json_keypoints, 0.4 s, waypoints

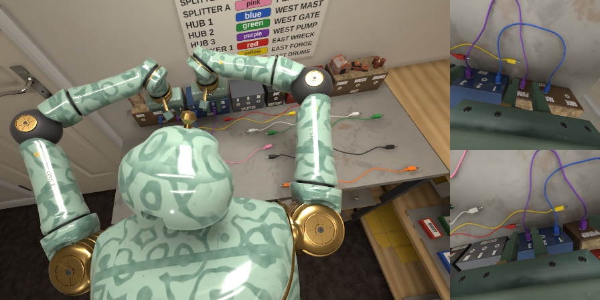R 601 -67 100, 9 0 -100, 1 100 0, 26. L 600 78 102, 17 0 -98, 1 100 0, 26. Base. Camera 68 -95 692, 51 2 -86, -13 -99 -9
{"right": {"points": [591.1, -66.5, 219.2, 601.2, -89.9, 99.7, 601.7, -43.9, 99.6]}, "left": {"points": [579.7, 78.1, 219.9, 600.6, 100.7, 101.7, 600.3, 54.7, 101.8]}, "base": [0.0, 0.0, 0.000]}

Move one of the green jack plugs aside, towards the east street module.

{"right": {"points": [591.1, -66.1, 219.1, 601.2, -89.5, 99.7, 601.7, -43.5, 99.5]}, "left": {"points": [579.4, 78.6, 219.9, 600.3, 100.9, 101.6, 599.8, 54.9, 101.8]}, "base": [-1.2, -13.5, 0.000]}
